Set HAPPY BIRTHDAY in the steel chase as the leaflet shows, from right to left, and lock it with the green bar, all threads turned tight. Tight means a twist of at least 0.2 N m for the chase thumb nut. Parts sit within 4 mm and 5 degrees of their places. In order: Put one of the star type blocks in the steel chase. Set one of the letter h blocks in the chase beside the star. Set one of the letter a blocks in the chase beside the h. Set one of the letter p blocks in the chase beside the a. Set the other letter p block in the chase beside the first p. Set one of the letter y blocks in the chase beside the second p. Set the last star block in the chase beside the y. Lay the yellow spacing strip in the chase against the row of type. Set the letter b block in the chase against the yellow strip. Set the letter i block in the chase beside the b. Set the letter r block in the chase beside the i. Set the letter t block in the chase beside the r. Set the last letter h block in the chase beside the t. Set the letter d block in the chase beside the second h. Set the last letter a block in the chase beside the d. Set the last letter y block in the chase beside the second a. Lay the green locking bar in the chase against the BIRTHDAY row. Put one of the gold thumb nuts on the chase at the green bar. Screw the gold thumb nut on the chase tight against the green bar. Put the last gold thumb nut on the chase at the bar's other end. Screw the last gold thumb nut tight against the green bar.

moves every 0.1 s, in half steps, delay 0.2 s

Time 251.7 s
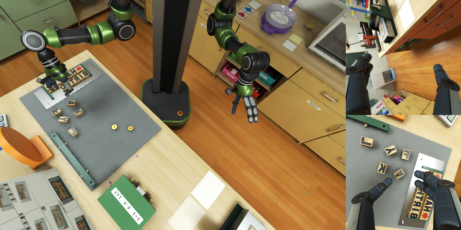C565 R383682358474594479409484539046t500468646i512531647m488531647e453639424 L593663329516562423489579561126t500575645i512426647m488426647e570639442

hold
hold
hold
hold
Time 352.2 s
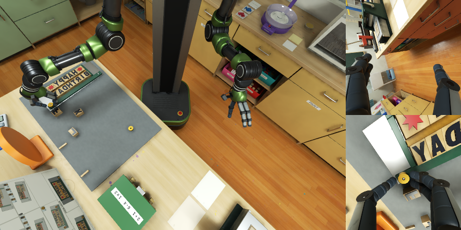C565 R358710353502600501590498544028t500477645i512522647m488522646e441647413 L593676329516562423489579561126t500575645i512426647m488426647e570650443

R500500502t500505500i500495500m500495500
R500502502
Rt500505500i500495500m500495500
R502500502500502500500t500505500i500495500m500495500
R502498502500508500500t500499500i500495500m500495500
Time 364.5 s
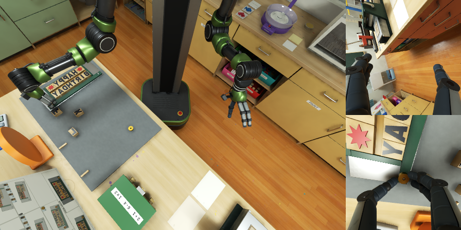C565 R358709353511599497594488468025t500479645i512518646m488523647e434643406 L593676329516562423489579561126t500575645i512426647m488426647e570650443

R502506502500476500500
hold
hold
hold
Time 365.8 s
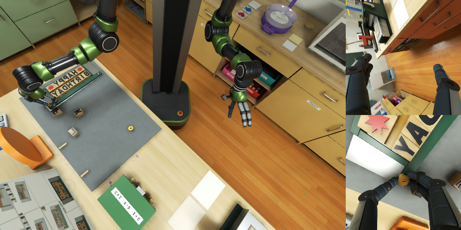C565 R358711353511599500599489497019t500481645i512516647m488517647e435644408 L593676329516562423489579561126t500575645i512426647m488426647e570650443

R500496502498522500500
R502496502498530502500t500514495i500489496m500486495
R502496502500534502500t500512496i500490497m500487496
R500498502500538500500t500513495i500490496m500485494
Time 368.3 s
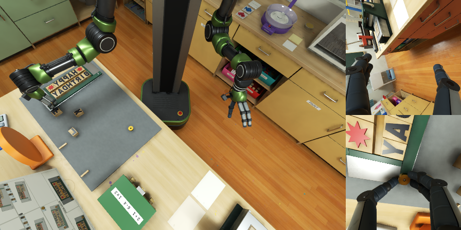C565 R358711353511599496593489464022t500480644i512517646m488521647e433643405 L593676329516562423489579561126t500575645i512426647m488426647e570650443

Rt500501501i500498501m500494499
R502500502t500501502
R502500502498502500500t500502501m500494499
Rt500499501i500501501m500499500
R500500502500502500500t500507497i500495498m500494498
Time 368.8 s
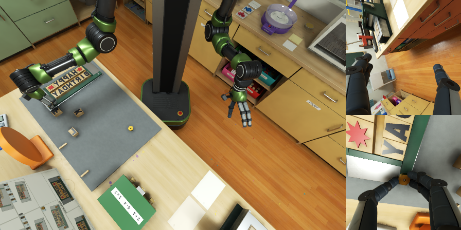C565 R358711353511599496593489464019t500482645i512517646m488518647e433643405 L593676329516562423489579561126t500575645i512426647m488426647e570650443

R500500502500502500500t500515493i500489495m500488495
Rt500521490i500484493m500483493
R502498502500504500500t500519491
R502496502500512500500t500516493i500487495m500486495
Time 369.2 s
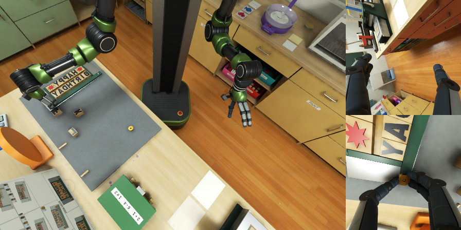C565 R358711353511599495592488463016t500483644i512515646m488517646e433643405 L593676329516562423489579561126t500575645i512426647m488426647e570650443

R502496504500522500500t500512496i500490497m500489497
R502496504500530500500
R502498504500534502500t500513495i500489496m500488496
R502498502500536502500t500516493i500488495m500486494
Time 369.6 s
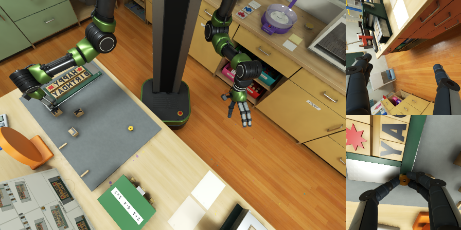C565 R358711354510599495591488459014t500484644i512515645m488516646e433643405 L593676329516562423489579561126t500575645i512426647m488426647e570650443

R502498502500538500500t500518492i500486495m500484494
R502498502500538500500t500519491m500483493
R500498502500538500500i500487495
R500498500500526500500
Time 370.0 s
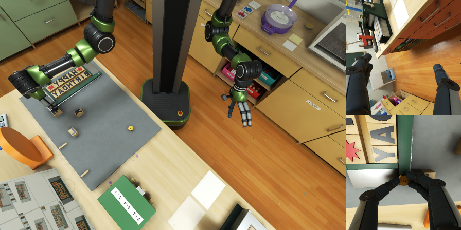C565 R358711354508599493579489440014t500484644i512514645m488517646e432642403 L593676329516562423489579561126t500575645i512426647m488426647e570650443

hold
Rt500518492m500480492
hold
hold
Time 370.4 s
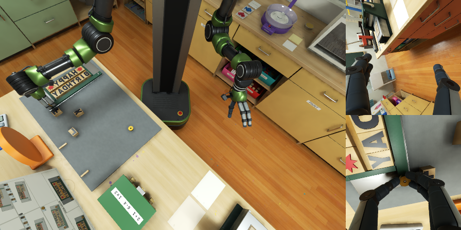C565 R358711354508599492569489428014t500485644i512512645m488518647e430641402 L593676329516562423489579561126t500575645i512426647m488426647e570650443

R500498502500500500500
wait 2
Ri500490496
R500498502
hold
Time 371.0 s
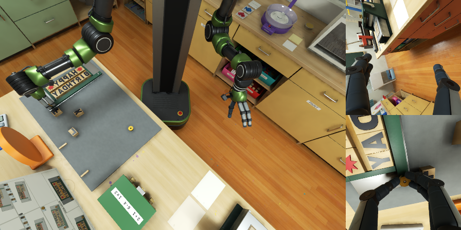C565 R358711354508599492568489427013t500485644i512512645m488518647e430641402 L593676329516562423489579561126t500575645i512426647m488426647e570650443

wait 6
R500498500t500514494i500492497m500483494
R498498496t500505498i500497499m500493498
Rt500499500i500501500m500501500
R498496496498498502500t500498500i500502500m500502500
R498494498498486502500t500497500i500503500m500503500
R498490498498472500500i500503500m500503500
R498488498500448500500
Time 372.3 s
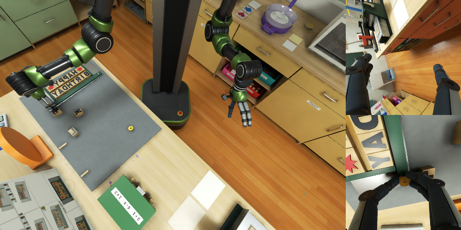C565 R358711354508599492568489428017t500482644i512513645m488520647e430641402 L593676329516562423489579561126t500575645i512426647m488426647e570650443

R498490498500428500500
R500496500500416500500i500502500
R500500500500414502500t500499501i500504501
R502504502498426502500t500498501i500504501m500499500
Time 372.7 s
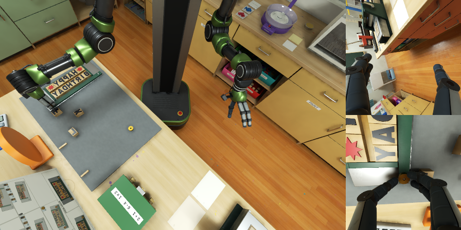C565 R358710354510599494585489448022t500480644i512516645m488523647e432642404 L593676329516562423489579561126t500575645i512426647m488426647e570650443

R502506502498444502500t500497501i500504501
R500504502498468500500
hold
hold
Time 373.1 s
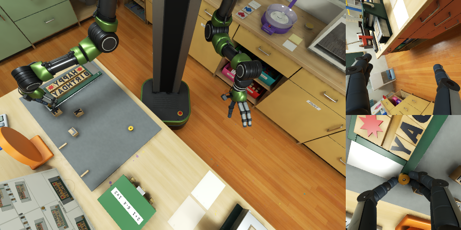C565 R358710353511599499599489491025t500479645i512520646m488522647e435644407 L593676329516562423489579561126t500575645i512426647m488426647e570650443

hold
hold
R502498500t500504500i500495500m500494499
R504498499500502502500
Rt500504500i500495500m500494499
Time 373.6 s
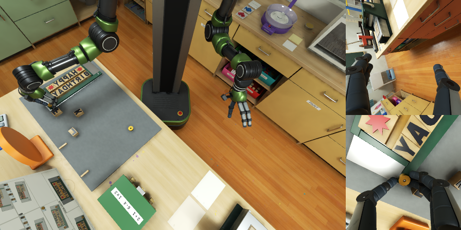C565 R357711354511599499599489497027t500478645i512521646m488522647e435644408 L593676329516562423489579561126t500575645i512426647m488426647e570650443

R502500502500502500500t500504500i500495500m500498500
Rt500501500i500499500
R500498502500502500500t500508497i500494498m500494498
Rt500516493i500488495m500487495
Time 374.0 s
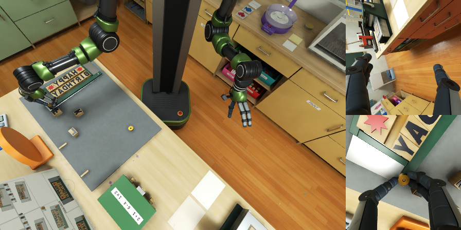C565 R358711353511599499599489496019t500481646i512517647m488517647e436645408 L593676329516562423489579561126t500575645i512426647m488426647e570650443

R502498502500504500500t500521490i500483493m500483493
R502498502500512500500
R502498502500522500500m500483493
R502498502500530500500t500517493i500486494m500485494
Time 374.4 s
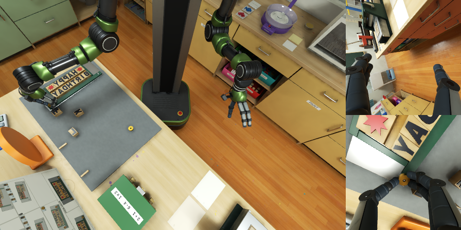C565 R358711353511599499599489494016t500483644i512515646m488516646e435644408 L593676329516562423489579561126t500575645i512426647m488426647e570650443

R502498502500534500500t500513495i500489496m500488496
R500498502500536500500t500515494i500488496m500486495
R500498502500538500500t500517493i500487495m500483494
R500498502500538500500t500519492i500486495m500481493
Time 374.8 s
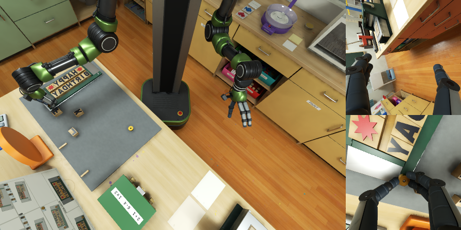C565 R358711354511599497597489477015t500483644i512514646m488517646e435644407 L593676329516562423489579561126t500575645i512426647m488426647e570650443

R500498500500536500500i500487495m500481492
R500498500500526500500
hold
hold
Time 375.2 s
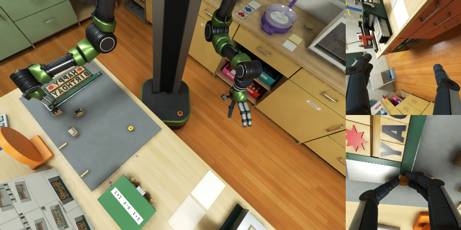C565 R358711354510599495590489459014t500484644i512513646m488517647e433643405 L593676329516562423489579561126t500575645i512426647m488426647e570650443

hold
Rt500514494i500491496m500485494
Rt500505498i500497499m500495498
Rt500499500i500501500m500501500
R500498500498498502500t500498500i500502500m500502500
R500496498498488502500t500497500i500503500m500503500
R500496500500480500500t500497500i500503500
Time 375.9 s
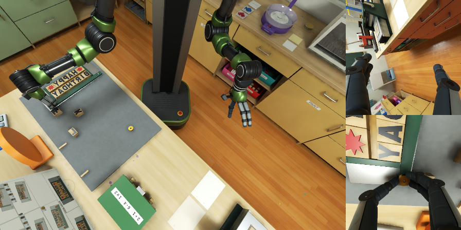C565 R358711354510599495588489454017t500482644i512514646m488519647e433643404 L593676329516562423489579561126t500575645i512426647m488426647e570650443

R500496500500482500500
Rt500499500
Rt500501500
R502496502500498500500
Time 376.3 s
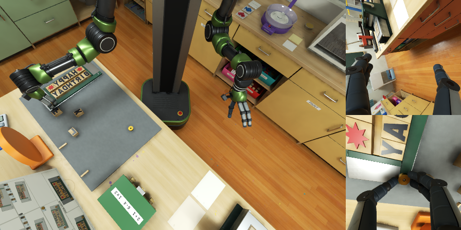C565 R358711353510599495592489462023t500479644i512518646m488521647e433643405 L593676329516562423489579561126t500575645i512426647m488426647e570650443

hold
hold
Rt500499500i500503500m500501500
Rt500501502i500497501m500496500
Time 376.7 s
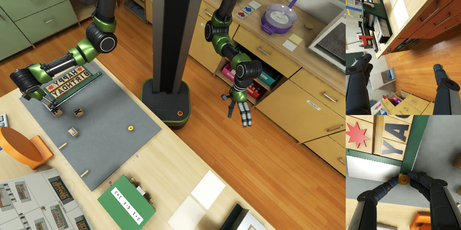C565 R358711353510599496592489463022t500480644i512518646m488521647e434643405 L593676329516562423489579561126t500575645i512426647m488426647e570650443

R500500502t500502502m500495500
R500502502500502500500t500503501m500495500
Rt500505500m500495500
R502500502500502500500t500505498i500495498m500496499
R502500502500502500500t500512494i500489495m500490496
Rt500520490i500483493m500484493
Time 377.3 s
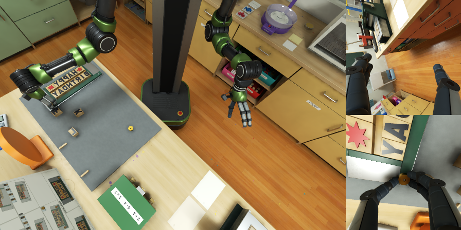C565 R358711353510599496592489463018t500482646i512517647m488518647e433643405 L593676329516562423489579561126t500575645i512426647m488426647e570650443

R502498502500502500500t500521490i500482493m500483493
R502498502500504500500
R502498502500512500500
R502498502500520500500
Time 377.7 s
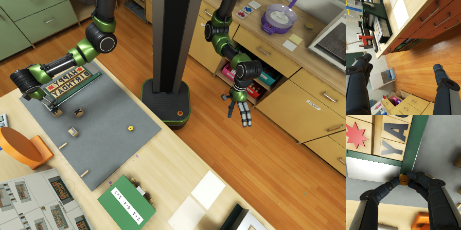C565 R358711353510599496592489462014t500484644i512515646m488516646e433643405 L593676329516562423489579561126t500575645i512426647m488426647e570650443

R502498502500530500500
R502496502500534500500
R502496502498538500500
R502498502498538500500
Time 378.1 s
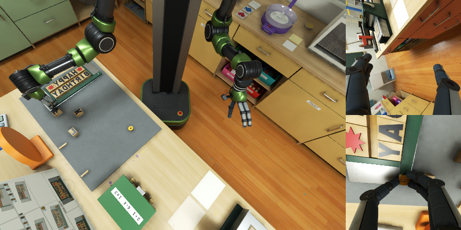C565 R358711354510599495587489453014t500484644i512514646m488516646e432643404 L593676329516562423489579561126t500575645i512426647m488426647e570650443

R502498502500538500500
R500498500500536500500
R500498500500528500500
hold
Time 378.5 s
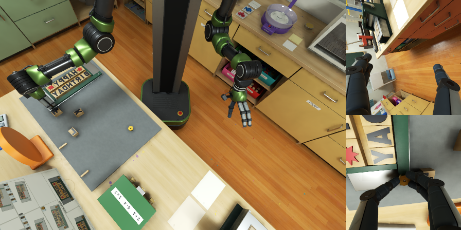C565 R358711354508599492575488435014t500484644i512513646m488517647e431642403 L593676329516562423489579561126t500575645i512426647m488426647e570650443

Ri500487494m500481492
hold
hold
R500498502500500500500
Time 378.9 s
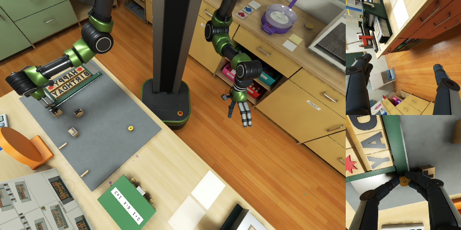C565 R358711354508599491567488427014t500484644i512512646m488517647e430641402 L593676329516562423489579561126t500575645i512426647m488426647e570650443

hold
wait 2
R500498502
hold
Ri500489495m500480491
